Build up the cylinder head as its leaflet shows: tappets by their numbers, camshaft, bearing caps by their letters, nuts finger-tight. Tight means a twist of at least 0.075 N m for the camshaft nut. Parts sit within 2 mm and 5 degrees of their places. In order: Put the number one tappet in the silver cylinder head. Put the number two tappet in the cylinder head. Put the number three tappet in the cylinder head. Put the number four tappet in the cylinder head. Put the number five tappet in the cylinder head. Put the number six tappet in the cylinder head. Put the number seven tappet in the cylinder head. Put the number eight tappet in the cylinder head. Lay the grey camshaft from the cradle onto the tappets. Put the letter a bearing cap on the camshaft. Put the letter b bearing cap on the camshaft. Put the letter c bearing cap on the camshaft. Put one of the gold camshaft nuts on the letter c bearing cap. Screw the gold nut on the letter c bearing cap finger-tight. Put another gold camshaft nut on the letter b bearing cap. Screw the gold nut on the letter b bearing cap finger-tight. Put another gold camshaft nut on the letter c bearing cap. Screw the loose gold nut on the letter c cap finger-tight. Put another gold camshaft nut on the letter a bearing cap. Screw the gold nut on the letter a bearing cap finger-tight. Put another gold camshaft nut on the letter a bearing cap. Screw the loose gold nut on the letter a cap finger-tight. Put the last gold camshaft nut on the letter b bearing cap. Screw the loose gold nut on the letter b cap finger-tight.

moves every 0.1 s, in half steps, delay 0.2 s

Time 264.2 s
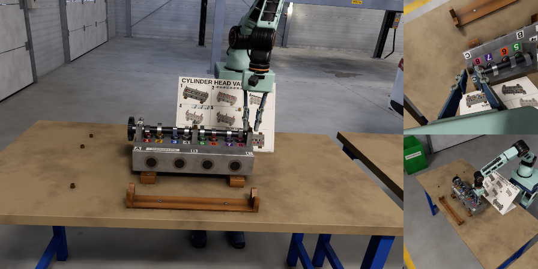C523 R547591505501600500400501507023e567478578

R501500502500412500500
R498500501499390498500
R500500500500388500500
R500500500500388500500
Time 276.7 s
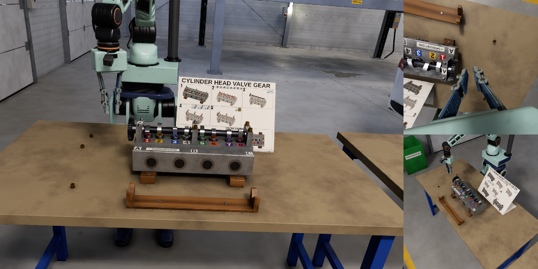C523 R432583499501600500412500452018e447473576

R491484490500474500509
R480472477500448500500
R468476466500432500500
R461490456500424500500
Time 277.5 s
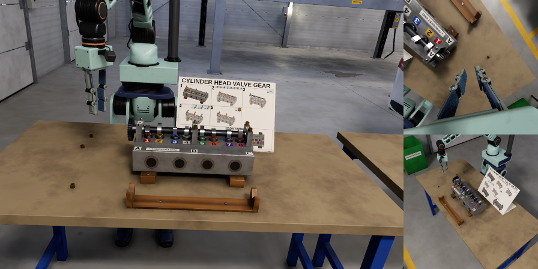C523 R420581486501600500476500403027e436480568

R473554470500420500500
R475556473497422499500
R479556476497422499500
R480558477500422500500
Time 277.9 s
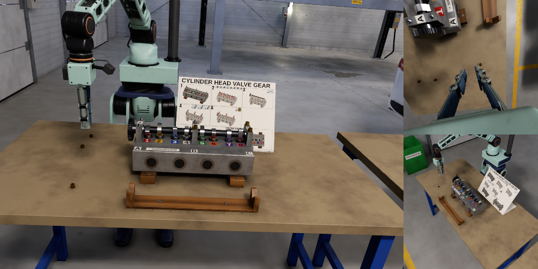C523 R415591480500600501528500404027e428491561

R481560479500420500500
R482560481497422499500
R482558481497422499500
R482560481500420500500
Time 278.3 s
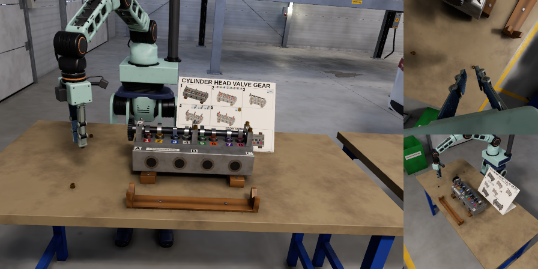C523 R411606475500600500581500441027e422501556

R485562481500422500500
R486562483498422501500
R486562486497422499500
R488562489499424498500
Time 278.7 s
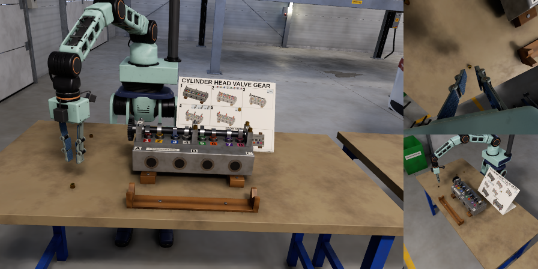C523 R408617471500600500599500489027e417515552

R493550493500438500500
R497534495498456501500
R499518498498476501500
R499506498500492500500
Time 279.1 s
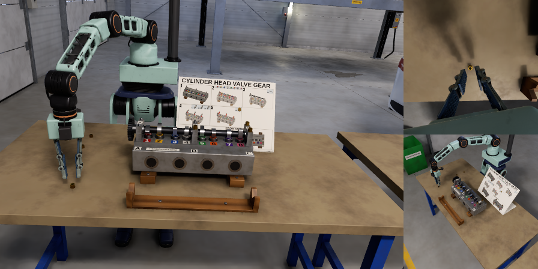C523 R406629470500600500593500537027e415526551

hold
hold
R501500502
hold
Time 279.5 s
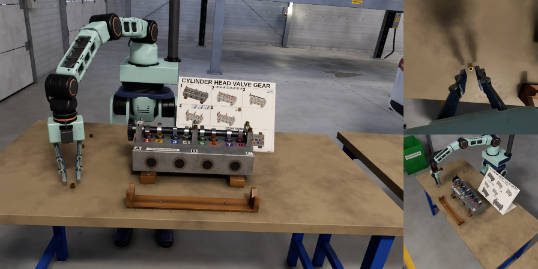C523 R406629470500600500592500538027e415527551

hold
hold
R500510500
R498520501500502500500
R499528503
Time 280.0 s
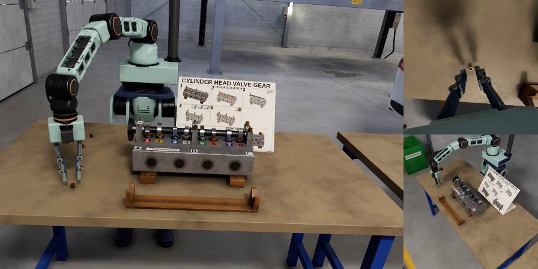C523 R406629470500600500593500538027e415527551

R500524500500502500493
R500518500
R500512500
R500506500
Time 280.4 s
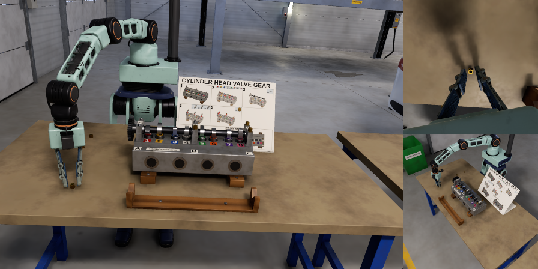C523 R406635470500600500593500537020e415531550

hold
hold
R500500500497500499487
hold
